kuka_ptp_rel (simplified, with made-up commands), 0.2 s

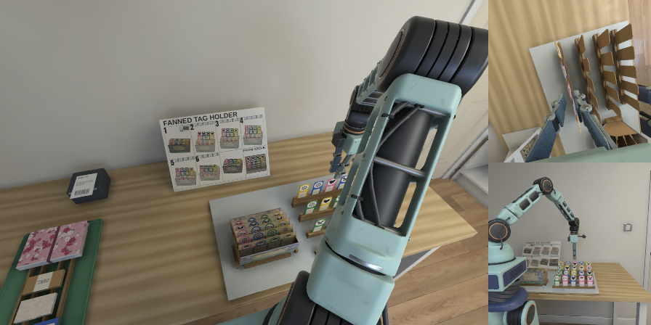R joints 45 42 8 89 -7 49 -124, 456 -348 179, -1 0 -100, -100 0 1, 20. Torso joints 444. Base. Head -15 45. Camera -1 113 783, 68 -18 -71, -26 -97 0

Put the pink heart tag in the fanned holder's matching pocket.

PTP_REL {A1 -0.01, A2 0.98, A3 -0.09, A4 -0.12, A5 -0.15, A6 -0.85, A7 0.05}
